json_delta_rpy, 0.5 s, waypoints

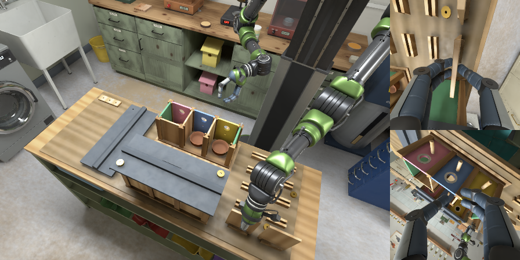R 343 -238 235, 69 -17 -71, -42 70 -58, 22, tips 0 -20 145, 12 19 147, -12 19 146. L 748 95 149, -10 -2 -99, 98 17 -10, 5, tips 0 12 146, 12 -10 147, -12 -10 148. Base. Camera 1060 54 936, -53 -33 -78, -56 82 4

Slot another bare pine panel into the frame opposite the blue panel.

{"right": {"position": {"x": 0.2, "y": 0.1, "z": 0.0}, "thumb": {"thumb_x": 0.0, "thumb_y": -0.6, "thumb_z": 0.0}, "index": {"index_x": 0.0, "index_y": -0.6, "index_z": -0.1}, "middle": {"middle_x": 0.0, "middle_y": 0.1, "middle_z": -0.1}}, "left": {"position": {"x": -1.9, "y": -0.9, "z": 21.4}, "grip": 0.00, "thumb": {"thumb_x": 0.0, "thumb_y": -16.2, "thumb_z": -8.3}, "index": {"index_x": 0.0, "index_y": 10.8, "index_z": -6.3}, "middle": {"middle_x": 0.0, "middle_y": 12.4, "middle_z": -6.8}}, "base": {"forward": 0.0, "left": 0.1, "turn_left": 0.0}}
